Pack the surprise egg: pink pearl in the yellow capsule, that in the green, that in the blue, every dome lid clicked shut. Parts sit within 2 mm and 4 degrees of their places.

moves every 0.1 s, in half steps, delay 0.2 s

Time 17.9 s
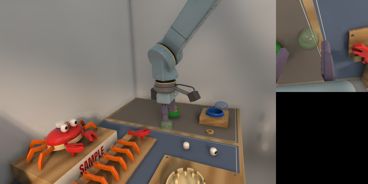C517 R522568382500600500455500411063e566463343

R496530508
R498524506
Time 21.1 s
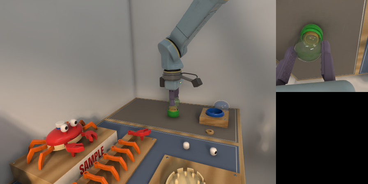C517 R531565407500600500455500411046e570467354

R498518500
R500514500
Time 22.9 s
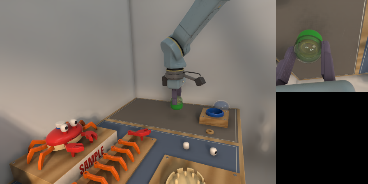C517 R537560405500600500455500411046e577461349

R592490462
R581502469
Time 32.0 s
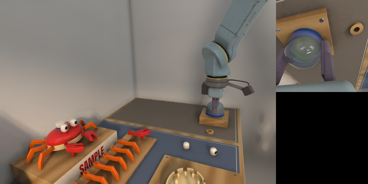C517 R565568394500600500455500411058e587456346

R500502500500500500500
hold
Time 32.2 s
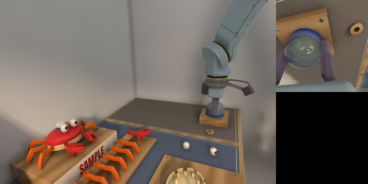C517 R565568394500600501455501411058e587456346

R500500500502500504500
R500498500
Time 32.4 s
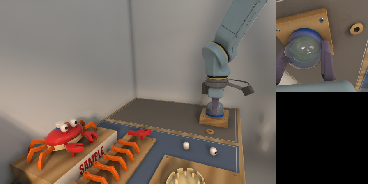C517 R565568394500600501455501411058e587456346

R500500500500500500500
R500500502498500496500
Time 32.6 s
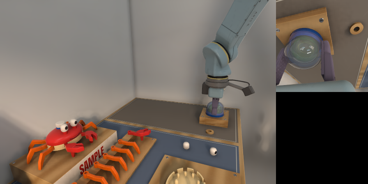C517 R565568394498600502455501411058e588455345

hold
R500502500
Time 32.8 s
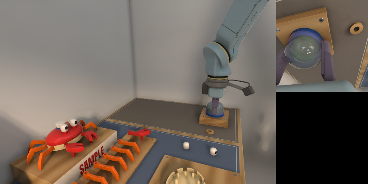C517 R565568394500600501455501411058e587455346

hold
hold
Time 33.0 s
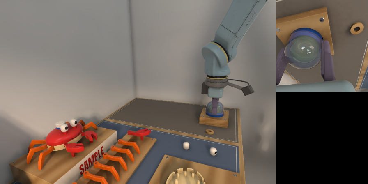C517 R565568394500600501455501411058e587456346

R500500500496500500500
R500498500494500500500
R500498500500500500500
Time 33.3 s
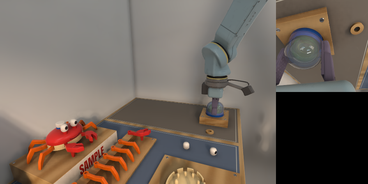C517 R565568394500600501455501411058e587456346

R500500500506500502500
R500502500
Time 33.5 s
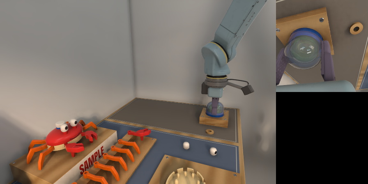C517 R565568394500600499455499411058e587456346

R500502500500500500500
R500502500
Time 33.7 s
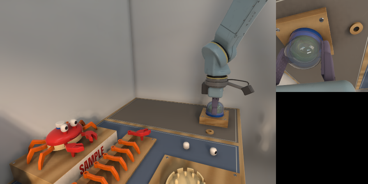C517 R565568394499600501455501411058e588455346

hold
hold
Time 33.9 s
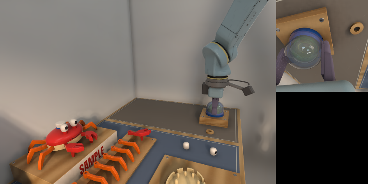C517 R565568394500600501455501411058e587455346

R500500500496500498500
R500498500494500498500
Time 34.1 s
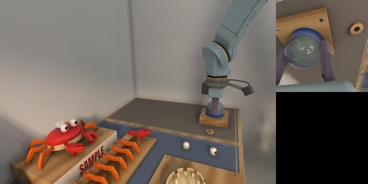C517 R565568394500600501455501411058e587455346

R500500500500500500500
R500502500506500502500
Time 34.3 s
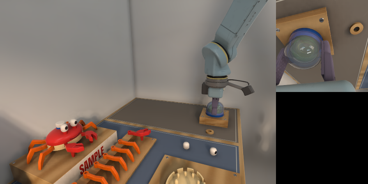C517 R565568394501600499455499411058e587456346

hold
R500502500498500500500
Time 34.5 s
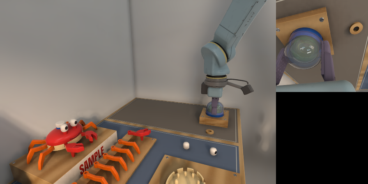C517 R565568394500600500455500411058e587456346

hold
hold
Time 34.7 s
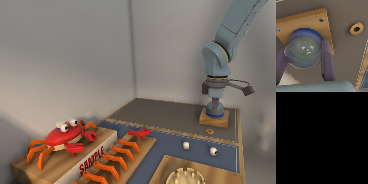C517 R565568394500600501455501411058e587456346

R500500500498500498500
R500498500496500498500
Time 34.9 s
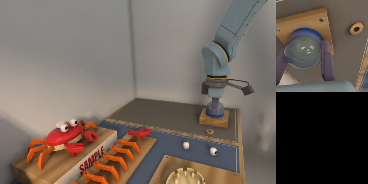C517 R565568394500600500455500411058e587456346

R500500500500500500500
R500502500504500502500
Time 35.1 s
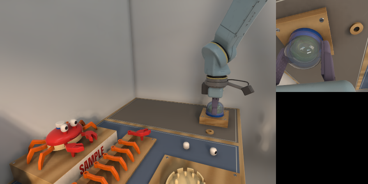C517 R565568394501600499455500411058e587456346

hold
R500502500
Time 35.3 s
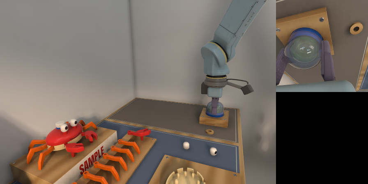C517 R565568394500600500455500411058e587456346

hold
hold
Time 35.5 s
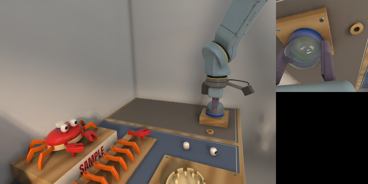C517 R565568394500600500455500411058e587456346

R500502500498500500514
hold
R500502500500500500500
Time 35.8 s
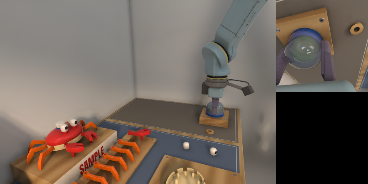C517 R565568394500600500455500411060e587456346

hold
R500492498
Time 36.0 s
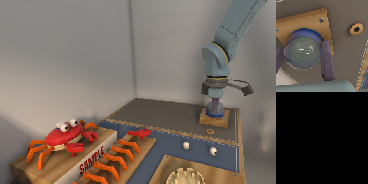C517 R565568394500600500455500411072e587456346

R498480498
R498464496
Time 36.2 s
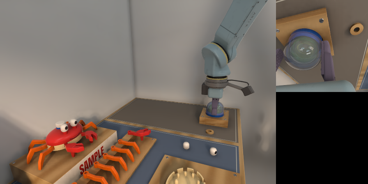C517 R565568394500600500455500411072e587456346

R500448498
R508432494
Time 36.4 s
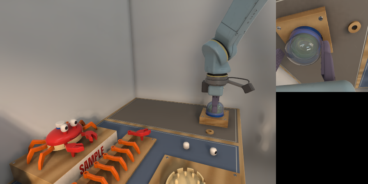C517 R565564393500600500455500411072e589454343

R520418489
R529420485
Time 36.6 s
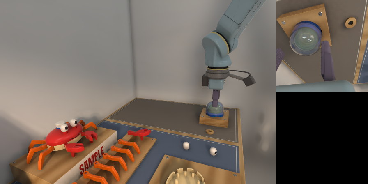C517 R566557393500600500455500411072e592452338

R531432485
R529448487
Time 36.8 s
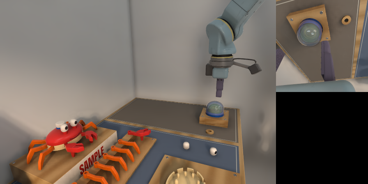C517 R569548391500600500455500411072e598449332

R520462489
R512476495
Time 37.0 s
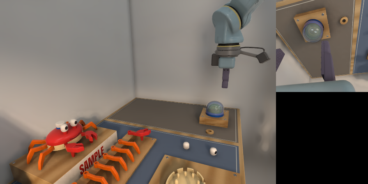C517 R572542389500600500455500411072e602447327

hold
R500500500
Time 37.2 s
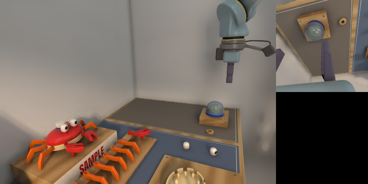C517 R574539388500600500455500411072e603447325

hold
R500500500
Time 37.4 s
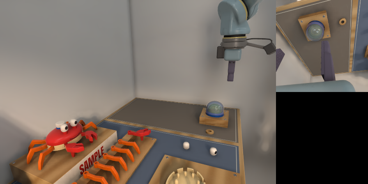C517 R574538389500600500455500411072e604447325

hold
hold
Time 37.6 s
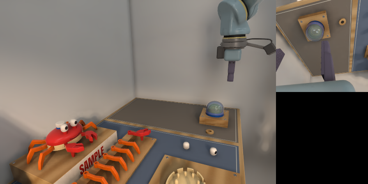C517 R574538388500600500455500411072e604447325

hold
hold
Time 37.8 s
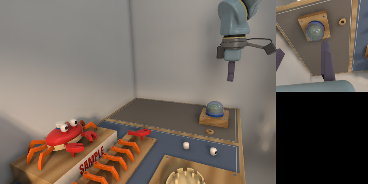C517 R574538388500600500455500411072e604447325

hold
hold
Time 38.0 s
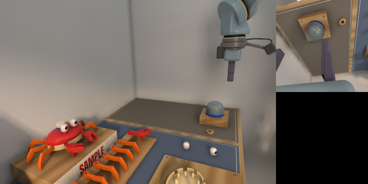C517 R574538389500600500455500411072e604447325

hold
hold
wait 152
done
